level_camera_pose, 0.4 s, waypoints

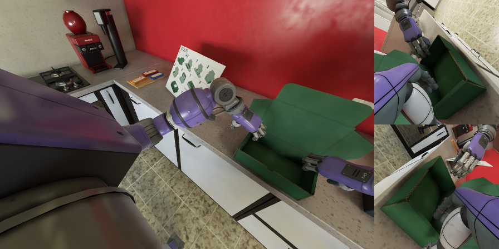R 434 410 167, 36 87 35, -70 0 72, 50, tips 15 14 125, 21 79 126, 4 79 125, -13 80 121. L 231 388 331, 24 91 32, -80 0 60, 75, tips 14 -2 124, 21 -92 125, 4 -92 125, -13 -92 121. Base. Head 42 46. Camera 1387, 0 72 69, 100 0 0
R608602292536587535430500572050t500500500i500500500m500500500r500500500 L558597333524591532420500560075t500500500i500500500m500500500r500500500 B500500500 E500500

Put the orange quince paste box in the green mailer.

R609594277530593522451495587050 L520594349514595528411500545078t500501500i500499500m500498500r500499500
